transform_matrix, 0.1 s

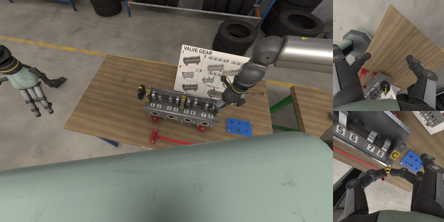R 377 -325 217, 0 0 -100, 29 -96 0, 7, tips 0 -15 129, 23 77 145, 0 10 130, -23 78 144. L 490 452 315, 0 1 -100, 99 16 0, 83, tips 0 52 145, 23 -102 130, 0 -49 146, -23 -102 129. Base. Camera 116 -8 777, 44 -6 -90, -13 -99 0
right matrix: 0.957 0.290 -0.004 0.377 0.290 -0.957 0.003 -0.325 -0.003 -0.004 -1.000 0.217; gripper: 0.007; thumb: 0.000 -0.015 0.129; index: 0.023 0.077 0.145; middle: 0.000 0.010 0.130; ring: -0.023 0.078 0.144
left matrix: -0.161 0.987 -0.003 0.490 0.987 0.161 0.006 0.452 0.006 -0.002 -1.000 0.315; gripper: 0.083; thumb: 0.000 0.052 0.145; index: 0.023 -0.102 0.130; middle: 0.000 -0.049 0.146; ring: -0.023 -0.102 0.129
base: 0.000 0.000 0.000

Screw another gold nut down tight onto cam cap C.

right matrix: 0.957 0.289 -0.003 0.377 0.289 -0.957 0.003 -0.327 -0.002 -0.004 -1.000 0.212; gripper: 0.000; thumb: 0.000 -0.011 0.127; index: 0.023 0.078 0.145; middle: 0.000 0.005 0.128; ring: -0.023 0.077 0.145
left gripper: 0.084; ring: -0.023 -0.102 0.130
